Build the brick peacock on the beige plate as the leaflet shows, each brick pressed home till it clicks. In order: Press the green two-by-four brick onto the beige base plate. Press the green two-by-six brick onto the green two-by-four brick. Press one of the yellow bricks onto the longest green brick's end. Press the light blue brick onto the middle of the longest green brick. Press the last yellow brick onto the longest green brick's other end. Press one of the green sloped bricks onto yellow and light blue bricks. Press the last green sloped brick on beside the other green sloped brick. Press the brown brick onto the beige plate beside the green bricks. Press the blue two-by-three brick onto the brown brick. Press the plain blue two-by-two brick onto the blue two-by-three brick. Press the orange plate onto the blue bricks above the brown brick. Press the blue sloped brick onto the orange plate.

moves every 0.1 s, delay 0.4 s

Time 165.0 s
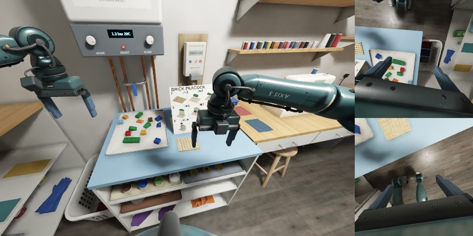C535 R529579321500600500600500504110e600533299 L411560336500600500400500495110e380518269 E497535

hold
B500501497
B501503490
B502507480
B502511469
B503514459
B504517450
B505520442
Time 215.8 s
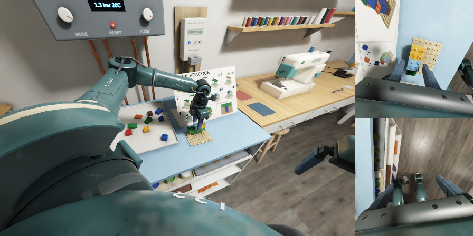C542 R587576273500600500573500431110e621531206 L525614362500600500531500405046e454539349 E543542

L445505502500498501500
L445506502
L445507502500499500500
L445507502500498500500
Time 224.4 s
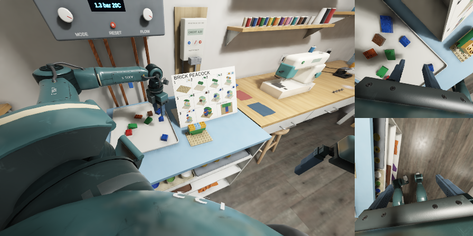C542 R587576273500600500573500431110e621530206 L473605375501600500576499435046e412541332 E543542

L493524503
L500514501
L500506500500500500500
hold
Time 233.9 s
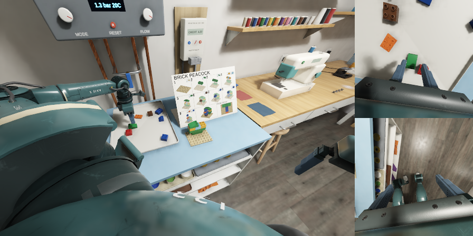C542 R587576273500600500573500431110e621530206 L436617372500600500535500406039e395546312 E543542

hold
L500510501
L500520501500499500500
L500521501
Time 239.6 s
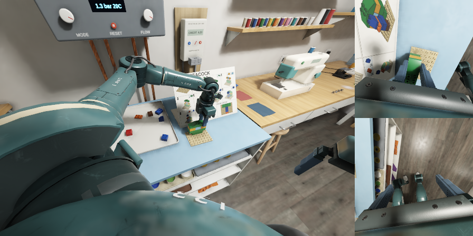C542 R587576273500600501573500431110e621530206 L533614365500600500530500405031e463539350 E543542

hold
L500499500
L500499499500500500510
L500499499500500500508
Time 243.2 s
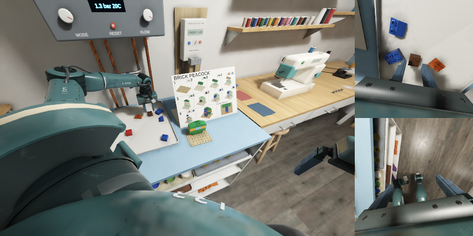C542 R587577273500600500573500431110e621531206 L454621400495599513407500464039e416542335 E543542

L499508501
L498515502
L498517503
L499514502
L499508501
hold
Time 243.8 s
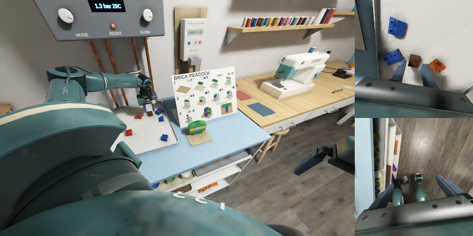C542 R587577273500600500573500431110e621531206 L454623400495599513407500464039e416543335 E543542

hold
L500500500500500500461
hold
hold
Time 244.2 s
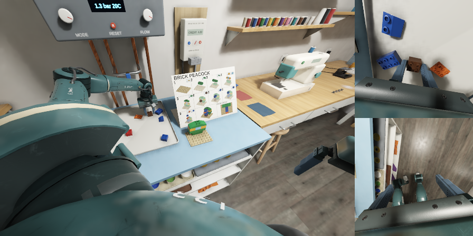C542 R587577273500600500573500431110e621531206 L454628401495599513407500464039e418544337 E543542

hold
L501498499
L502489496
L504479491
L511474479
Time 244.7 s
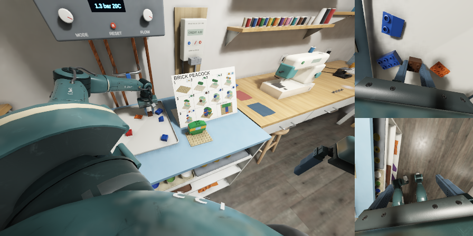C542 R587577273500600500573500431110e621531206 L454628401495599513407500464031e418544337 E543542

L521474467
L528478462
L532480461
L536484462499501500500
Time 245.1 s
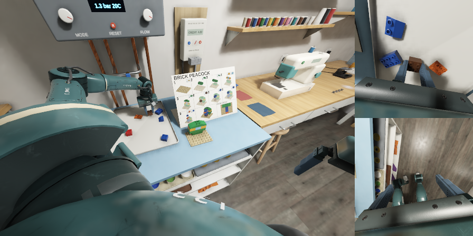C542 R587577273500600500573500431110e621531206 L454624399495599513407500464030e416543335 E543542

L539486463
L540489465
L541491465500501500500
Re500501500 L543493467e523494516
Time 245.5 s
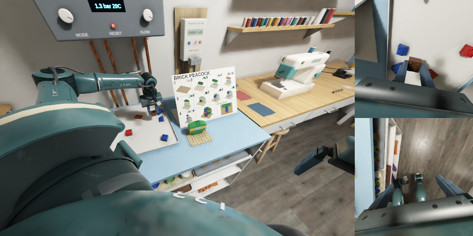C542 R587577273500600500573500431110e621531206 L465614384495599514407500464030e411542331 E543542

L544495467499501500500
L545496469499501499500
L546499470499502499500
L547501472
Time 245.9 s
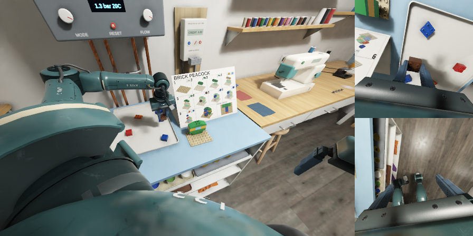C542 R587577273500600500573500431110e621531206 L482609369495599514406500466030e416541335 E543542

L547503473500501500500
L549506476500501500500e552498514
L548511482500502500500e553500510
Re500502501 L542520496e545506506
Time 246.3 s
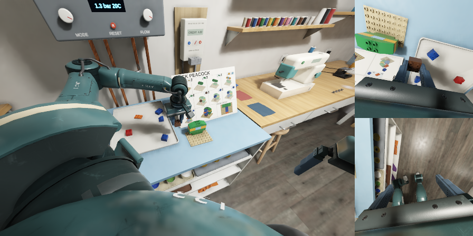C542 R587577273500600500573500431110e621531206 L501607356495599513405500467030e430539343 E543542

L533528509500501499500e534513502
L517529515e517511501
Re500496498 L503526513
L498518509
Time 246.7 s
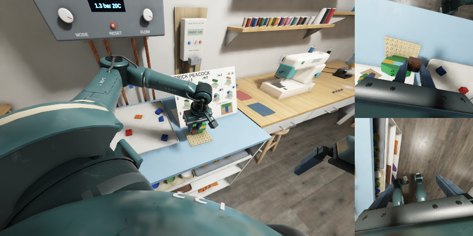C542 R587576273500600500573500431110e621531206 L521609346495599513405499469030e452538349 E543542

L498511503
L499507501
L500502500
hold
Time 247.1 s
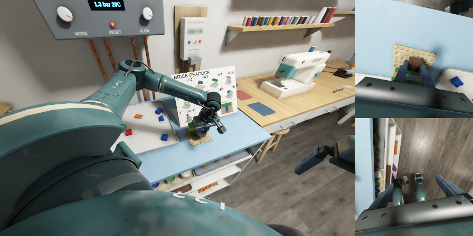C542 R587576273500600500573500431110e620530206 L530620350495599513405500470030e461543350 E543542

hold
hold
hold
hold
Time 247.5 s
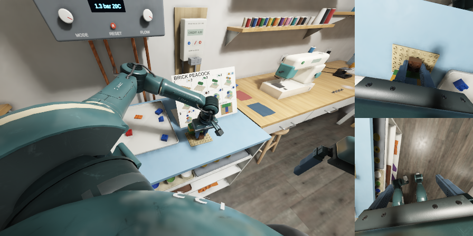C542 R587577273500600500573500431110e621530206 L529624351496599514405500470030e461544350 E543542

L500502500
L500504499
L500506499
L500505500
L500503501
L500503502
L500507501
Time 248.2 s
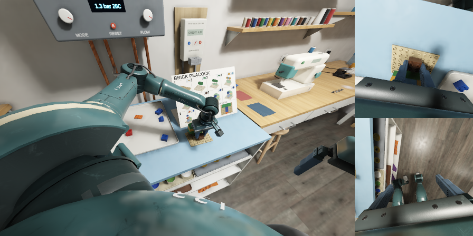C542 R587577273500600500573500431110e621530206 L529625351496599513405500470030e462545350 E543542

L500510500
L500511500
L500510500
L500505500
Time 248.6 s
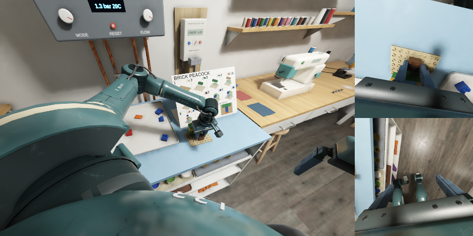C542 R587577273500600500573500431110e621530206 L530627351496599513405500470030e462546350 E543542

L500502499
L500501499
hold
hold
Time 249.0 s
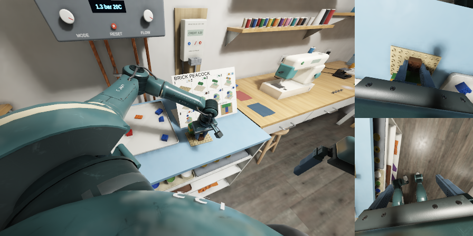C542 R587577273500600501573500431110e621530206 L530628352496599514405500470030e463546350 E543542

hold
L500500499499500500516
hold
L500500500
hold
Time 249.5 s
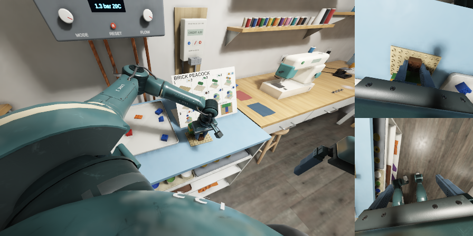C542 R587577273500600500573500431110e621530206 L530628351496599514405500470030e462546350 E543542

L500498500
L500488499
L500476497500499500500
L498465496500491500500
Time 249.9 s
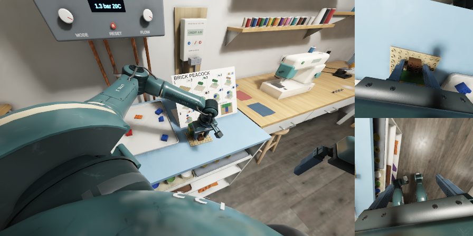C542 R587577273500600500573500431110e621530206 L529628351496599513405500470046e462546349 E543542

L495460495498483499500
L493463496497475498500
L491471498497470498500
L490478499497468498500
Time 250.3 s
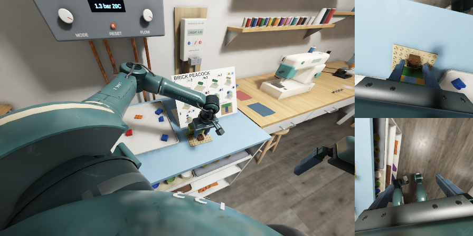C542 R587577273500600500573500431110e621530206 L529621350496599513405500468046e461544350 E543542

L489481501497468498500
L489484502497468497500
L489486502497468496500
L488488503498468496500
